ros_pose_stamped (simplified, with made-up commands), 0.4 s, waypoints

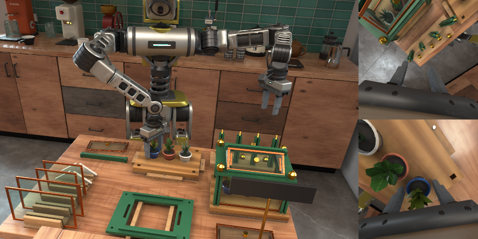R 345 -40 55, 0 0 -100, 72 -69 0, 66. L 420 390 281, 0 0 -100, -94 -34 0, 48. Base. Camera 1379 -76 735, -88 12 -46, 11 99 5
right_pose: {position: {x: 0.3452, y: -0.0396, z: 0.0548}, orientation: {x: 0.920, y: 0.391, z: 0.002, w: 0.001}}
right_gripper: {position: 0.0664}
left_pose: {position: {x: 0.4202, y: 0.3898, z: 0.2805}, orientation: {x: 0.820, y: -0.573, z: -0.001, w: 0.001}}
left_gripper: {position: 0.0482}
base: {forward: 0.0000, left: 0.0000, turn_left: 0.000}

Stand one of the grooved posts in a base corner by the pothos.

right_pose: {position: {x: 0.3482, y: -0.0539, z: 0.1860}, orientation: {x: 0.921, y: 0.391, z: 0.002, w: 0.001}}
left_pose: {position: {x: 0.3914, y: 0.2688, z: 0.2180}, orientation: {x: 0.671, y: -0.741, z: -0.003, w: -0.002}}
